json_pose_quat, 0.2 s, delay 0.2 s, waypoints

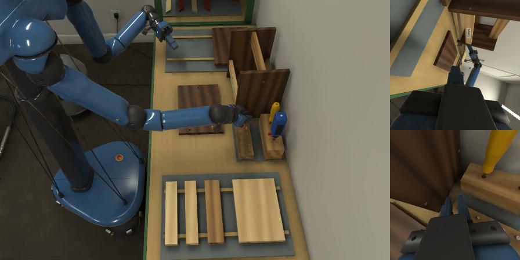R 774 -82 88, 62 45 -64, 59 -81 0, 17. L 460 319 144, 58 -74 -34, 21 -27 94, 0. Base. Camera 527 -1026 1278, 1 59 -80, 100 -2 0
{"right": {"position": [0.774, -0.082, 0.088], "rotation": [0.131, -0.862, -0.281, -0.402], "gripper": 0.017}, "left": {"position": [0.460, 0.319, 0.144], "rotation": [0.541, 0.774, 0.267, 0.191], "gripper": 0.000}, "base": [0.000, 0.000, 0.000]}

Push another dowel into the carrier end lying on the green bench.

{"right": {"position": [0.774, -0.082, 0.086], "rotation": [0.130, -0.862, -0.279, -0.402]}, "left": {"position": [0.459, 0.319, 0.144]}, "base": [0.000, -0.001, 0.001]}
